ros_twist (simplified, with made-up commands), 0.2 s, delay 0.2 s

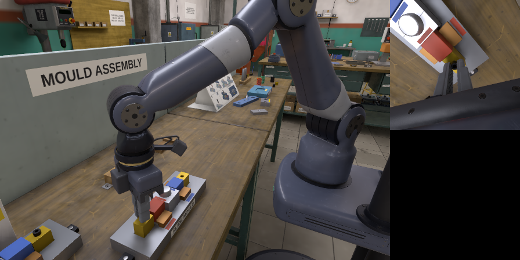R 400 416 77, 0 0 -100, -90 43 0, 11. Base. Camera 147 692 423, 40 -82 -41, -90 -44 1

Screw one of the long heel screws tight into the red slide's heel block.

twist: {linear: {x: 0.003, y: -0.001, z: 0.011}, angular: {x: 0.00, y: 0.00, z: 2.16}}
gripper: {position: 0.026}
cmd_vel: {linear: {x: 0.000, y: 0.000}, angular: {z: 0.00}}
